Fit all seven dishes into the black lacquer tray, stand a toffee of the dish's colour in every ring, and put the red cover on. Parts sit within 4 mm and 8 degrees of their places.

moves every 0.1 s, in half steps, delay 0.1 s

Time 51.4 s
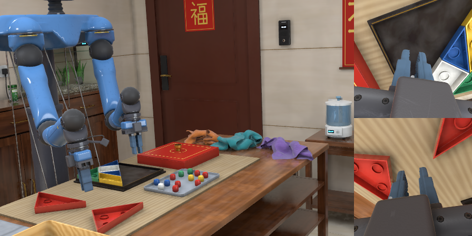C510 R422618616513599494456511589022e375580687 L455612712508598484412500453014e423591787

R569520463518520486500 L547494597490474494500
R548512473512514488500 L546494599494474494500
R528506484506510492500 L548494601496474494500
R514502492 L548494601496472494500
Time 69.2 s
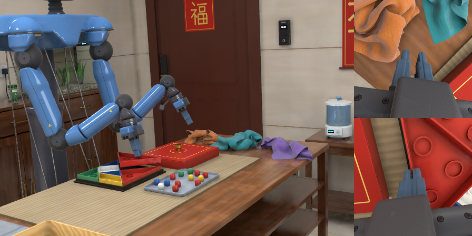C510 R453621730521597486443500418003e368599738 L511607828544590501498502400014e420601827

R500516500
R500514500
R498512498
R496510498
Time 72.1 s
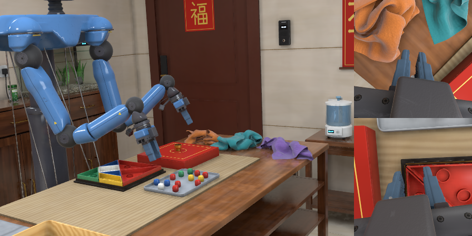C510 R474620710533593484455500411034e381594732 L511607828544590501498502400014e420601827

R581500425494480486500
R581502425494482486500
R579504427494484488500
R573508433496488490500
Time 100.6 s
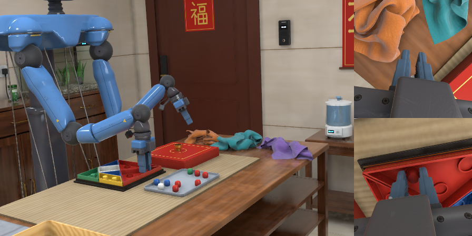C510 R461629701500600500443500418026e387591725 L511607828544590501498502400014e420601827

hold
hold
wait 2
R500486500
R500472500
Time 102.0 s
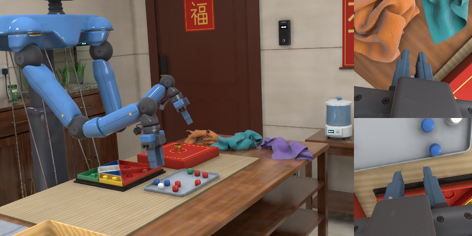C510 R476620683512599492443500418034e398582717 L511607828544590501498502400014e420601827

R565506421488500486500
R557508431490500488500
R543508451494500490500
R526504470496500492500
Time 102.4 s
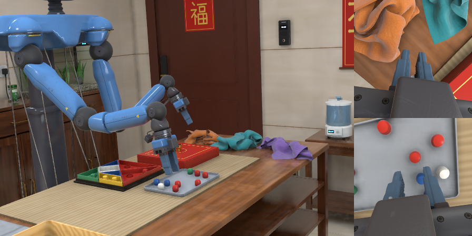C510 R491622666521597485442500419034e406572709 L511607828544590501498502400014e420601827

R512502486496500496500
R502500496
hold
hold
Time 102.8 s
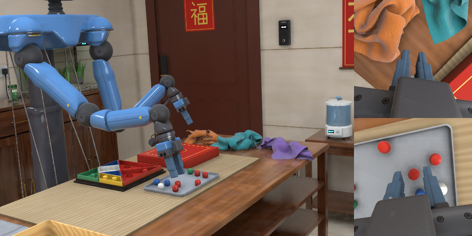C510 R494623662524596483442500419034e408569707 L511607828544590501498502400014e420601827

R500506500
R500514500
R500524502
R500528502
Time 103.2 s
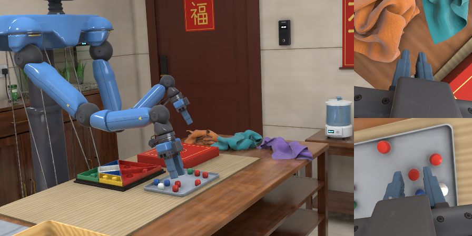C510 R494624662524595483442500419034e408569707 L511607828544590501498502400014e420601827

R500524500
R500518500
hold
hold
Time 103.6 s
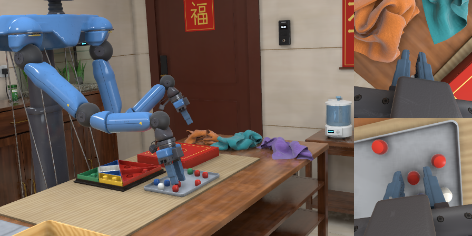C510 R494630662524595483442500419034e408569707 L511607828544590501498502400014e420601827

R500500500500500500466
hold
hold
R500498500
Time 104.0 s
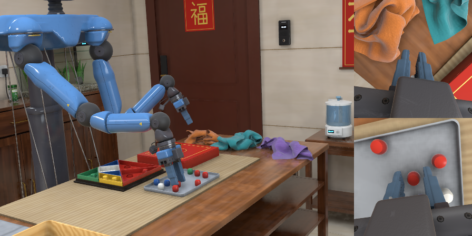C510 R494630662524596483442500419034e408569707 L511607828544590501498502400014e420601827

hold
hold
R500498500
R500488502
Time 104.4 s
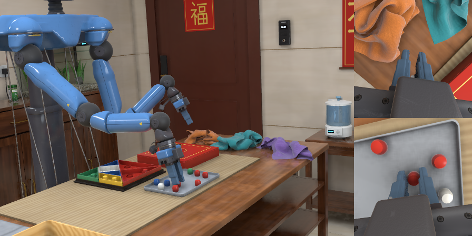C510 R494630662524596483442500419022e408569707 L511607828544590501498502400014e420601827

R498474502
R488458510
R474448518
R451460535
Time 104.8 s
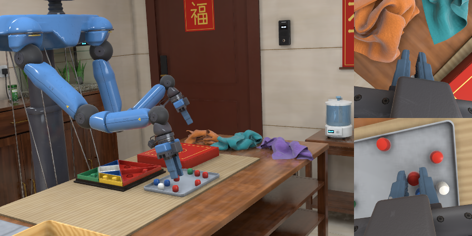C510 R493623663524595482442500419022e407571708 L511607828544590501498502400014e420601827

R433478549
R421492559
R417498561
R417502563
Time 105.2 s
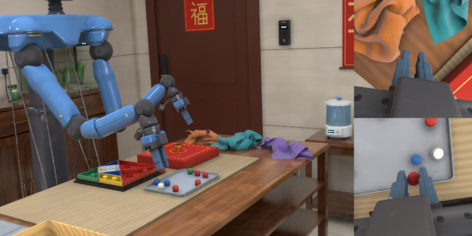C510 R478618674525595482442500419022e396583715 L511607828544590501498502400014e420601827

R417504563502498500500
R415506563
R415506561
R423506557500500502500
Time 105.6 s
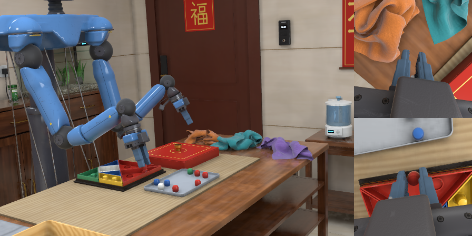C510 R460619688525595483443501418022e379594724 L511607828544590501498502400014e420601827

R433506549
R451506535
R472504522
R488502510
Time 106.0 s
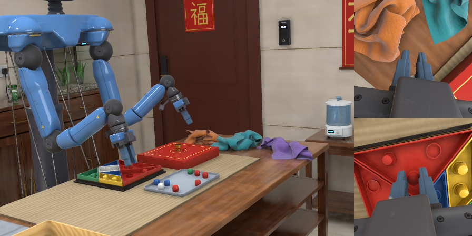C510 R447620697525595483443500418022e366599731 L511607828544590501498502400014e420601827

R496502504
hold
hold
R498510500
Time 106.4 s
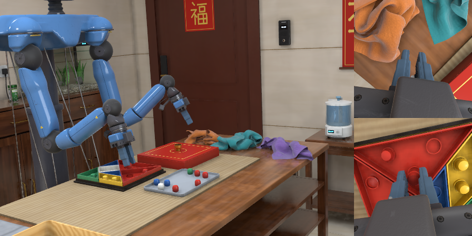C510 R446620698525595483443500418022e364599731 L511607828544590501498502400014e420601827

R498522500
R498530500
R500532500
R500528502
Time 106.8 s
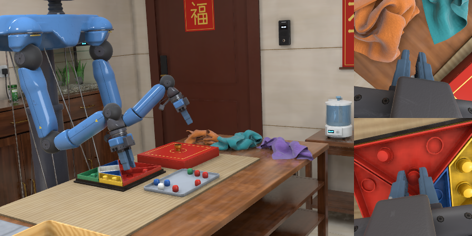C510 R446625698524595483443500418022e362600732 L511607828544590501498502400014e420601827

R500518502500498500510
R500508500500498500508
R500502500500500500500
hold
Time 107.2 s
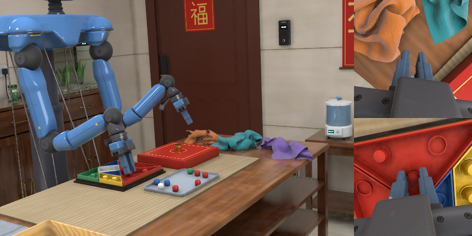C510 R446629698525595483443500418026e361600732 L511607828544590501498502400014e420601827

hold
hold
R500486500
R500470498
R506458490
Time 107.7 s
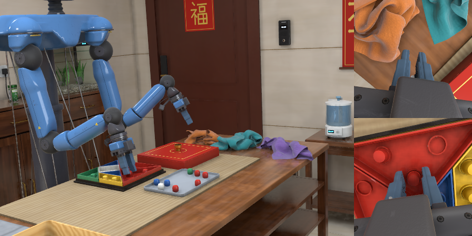C510 R446628698524595483443500418030e361600732 L511607828544590501498502400014e420601827

R516454478500498500504
R537470457500496500500
R555490435500494500500
R565498421500494500500
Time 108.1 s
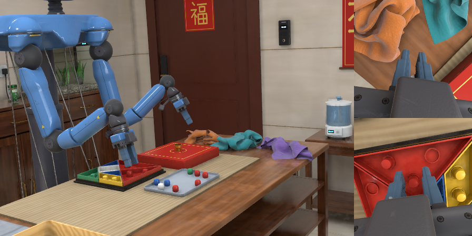C510 R450619693525595483444500417030e369598729 L511607828544590501498502400014e420601827

R571500415500492500500
R571504413500492500500
R569508415500494500500
R565510421498494500500
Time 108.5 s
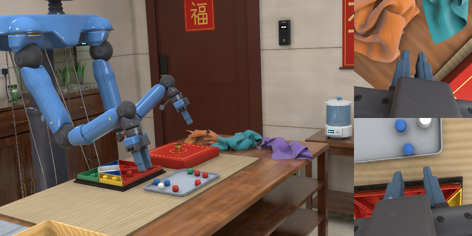C510 R466620675525596485449500414034e384591718 L511607828544590501498502400014e420601827

R559510429498494498500
R543510449
R524506468500498498500
R510502486
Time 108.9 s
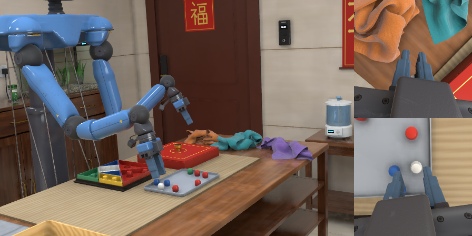C510 R478622659526596486452500412034e395581708 L511607828544590501498502400014e420601827

hold
hold
hold
R502508500
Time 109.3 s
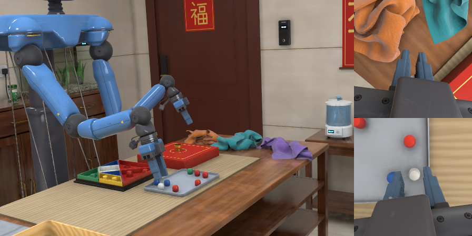C510 R479623658526595486453500412034e396580707 L511607828544590501498502400014e420601827

R502516500
R502522500
R500528500
R500526500
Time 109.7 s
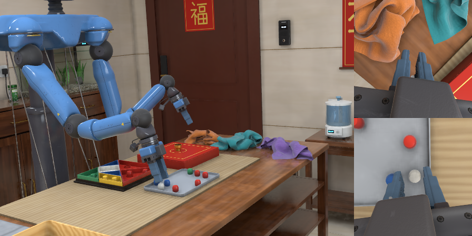C510 R480626657526595486453500412034e396580707 L511607828544590501498502400014e420601827

R498518500
hold
hold
R500500500500500500466
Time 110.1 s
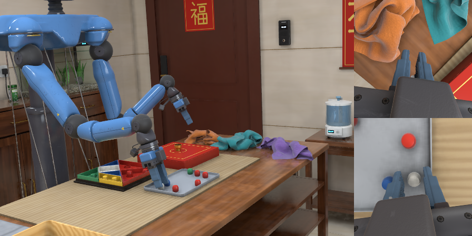C510 R479630657526595486453500412034e396580707 L511607828544590501498502400014e420601827

hold
hold
hold
hold
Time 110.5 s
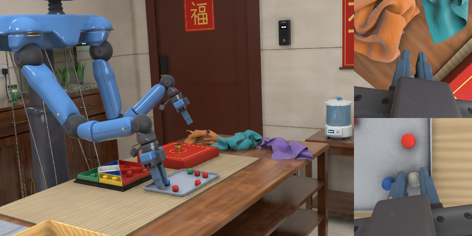C510 R479630657526595486453500412022e396580707 L511607828544590501498502400014e420601827

hold
R500496502
R500488502
R498476502
R494458506
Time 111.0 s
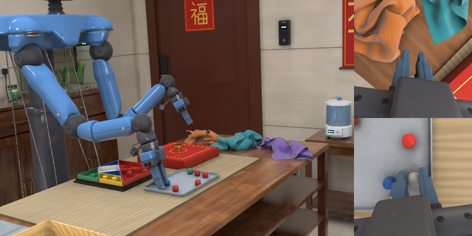C510 R479629658526595486453500412021e396580707 L511607828544590501498502400014e420601827

R486448514
R468458532
R451476549
R437492563
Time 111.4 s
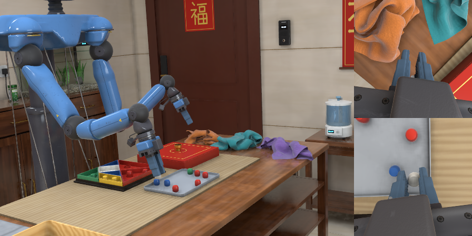C510 R476620661527595486453500412021e393583709 L511607828544590501498502400014e420601827

R431498569500498502500
R427500571
R427502573
R429502573
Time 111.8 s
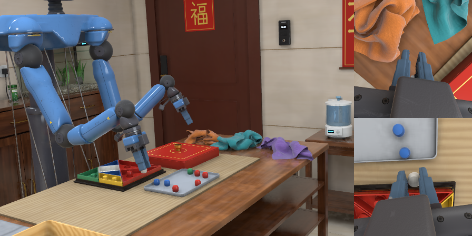C510 R461618676526595486453500411021e381593719 L511607828544590501498502400014e420601827

R429502573
R427502573
R427502573
R427504573
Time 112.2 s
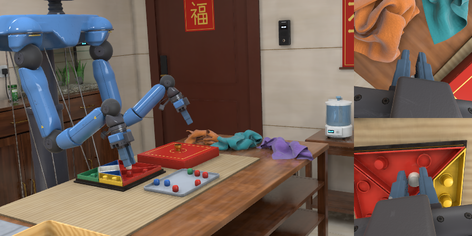C510 R446618692526595486453500412021e365599729 L511607828544590501498502400014e420601827

R429506573
R435506567500498500500
R443506557
R459506541
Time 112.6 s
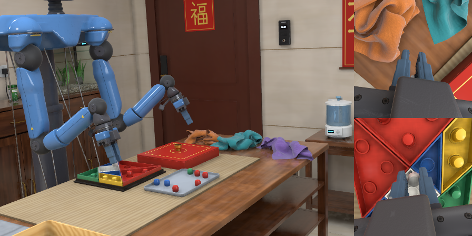C510 R431619707527595486454499411021e348602737 L511607828544590501498502400014e420601827

R476504524
R488502510
hold
hold
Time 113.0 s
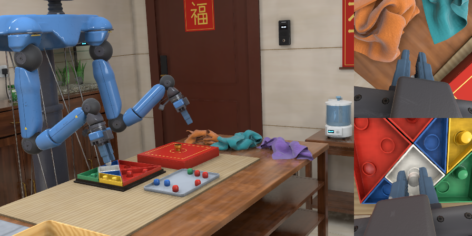C510 R424620714527595486454500411021e340601739 L511607828544590501498502400014e420601827

hold
R500510502
R500522502
R500530500
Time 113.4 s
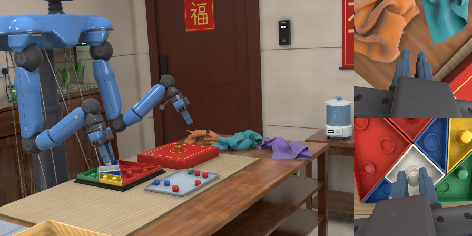C510 R424621714526595486454500411021e340601739 L511607828544590501498502400014e420601827

R500534500
R500528500
R500518500500500500510
R500506500502500500508
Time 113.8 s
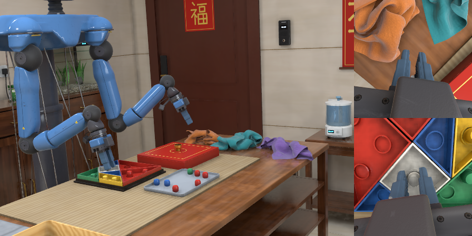C510 R424628714526595486454500411021e337601740 L511607828544590501498502400014e420601827

hold
R500500500
R500500500
hold
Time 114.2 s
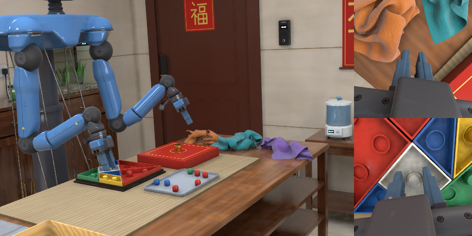C510 R424629714526596487454500411029e336601740 L511607828544590501498502400014e420601827

hold
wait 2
R500488500
R500474500
R506460494
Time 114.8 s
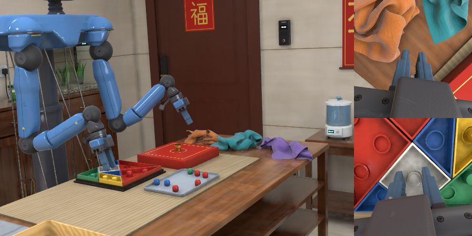C510 R424627714526596487454500411029e337601740 L511607828544590501498502400014e420601827

R516456484
R537468467500498500500
R555488451500494500504
R567498437498492500500
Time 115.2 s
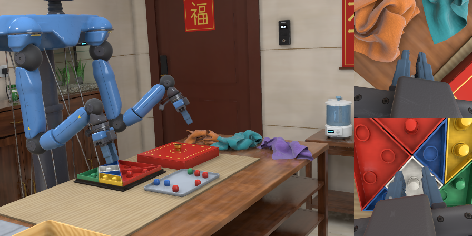C510 R430619708527596487455501411029e345602738 L511607828544590501498502400014e420601827

R575498431498492500500
R577498429500492500500
R575498429500492500500
R577500429500492500500
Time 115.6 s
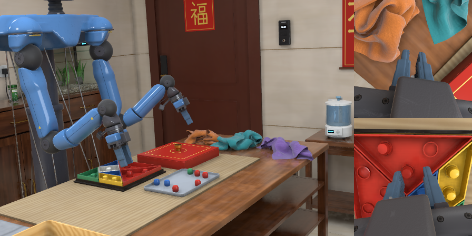C510 R446619693527596489461500408033e363600730 L511607828544590501498502400014e420601827

R577500429498492498500
R577498429498492498500
R575498429500492500500
R577500429500490500500
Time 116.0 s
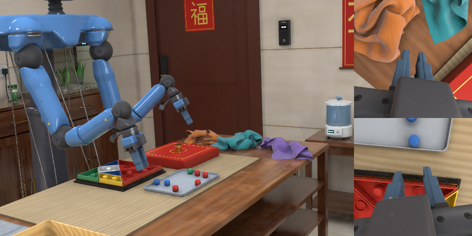C510 R463619677528596490467500406033e379593720 L511607828544590501498502400014e420601827

R577502431498488498500
R577506431498490498500
R575510431500494498500
R569510437500496498500
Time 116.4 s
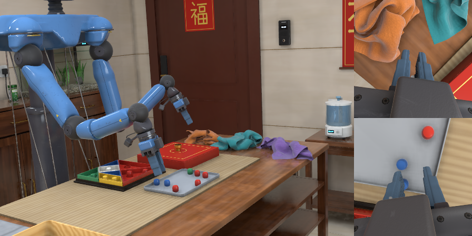C510 R480620662528596493474500403033e394582708 L511607828544590501498502400014e420601827

R561510445498496500500
R543510461498496500500
R526506476
R512502490
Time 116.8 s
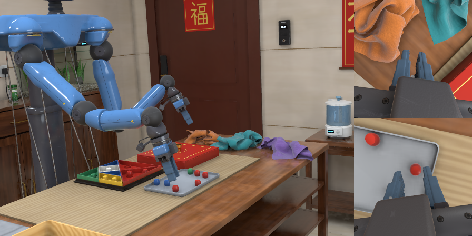C510 R491623651528596494477500403033e407566699 L511607828544590501498502400014e420601827

hold
hold
hold
R500508500
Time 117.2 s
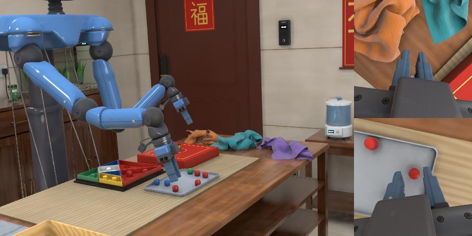C510 R492623650529596493477500403033e408563697 L511607828544590501498502400014e420601827

R500516500
R500524500
R500528502
R500524500
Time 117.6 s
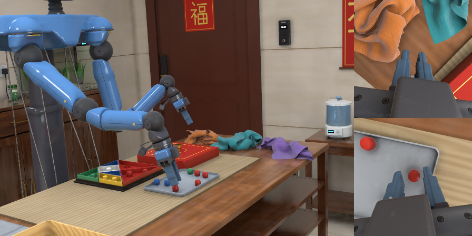C510 R492627650529596493477500403033e408563697 L511607828544590501498502400014e420601827

R500516500
R500508500
hold
hold
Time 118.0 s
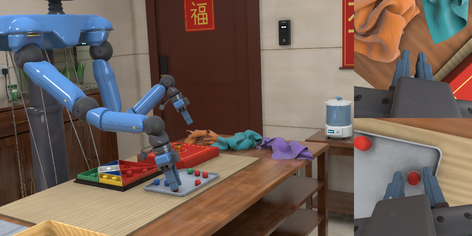C510 R492630650529596493477500403033e409562697 L511607828544590501498502400014e420601827

R500500500500498500466
hold
hold
hold
hold
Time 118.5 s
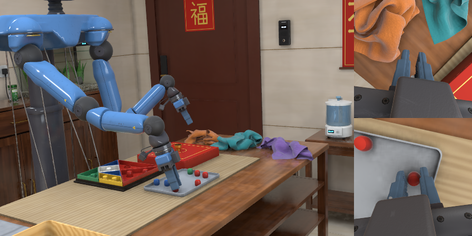C510 R492630650529596493478500402022e409562697 L511607828544590501498502400014e420601827

hold
R498498500
R498488502
R498474502
R494456510
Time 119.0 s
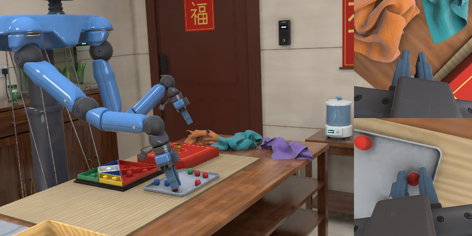C510 R492630650529596493478500402021e409562697 L511607828544590501498502400014e420601827

R482448524
R465460547500498500500
R451478567500496500500
R443492577502494500500
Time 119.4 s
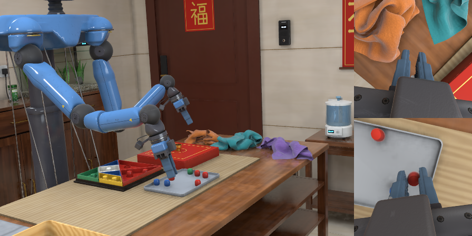C510 R488620656529595493478500402021e403571702 L511607828544590501498502400014e420601827

R439498583502494500500
R437502583
R437502583500494502500
R439500583
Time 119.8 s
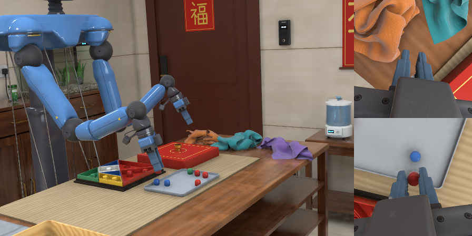C510 R475619673530595494482500402021e390586713 L511607828544590501498502400014e420601827

R439502585502494500500
R437502585502494500500
R437502583502492502500
R439504583
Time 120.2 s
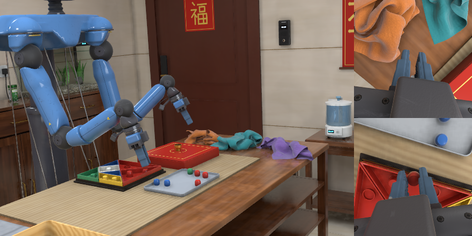C510 R462619692530595496486500401021e377595724 L511607828544590501498502400014e420601827

R439506583500496500500
R443506577500496500500
R451506565
R465504545502496500500
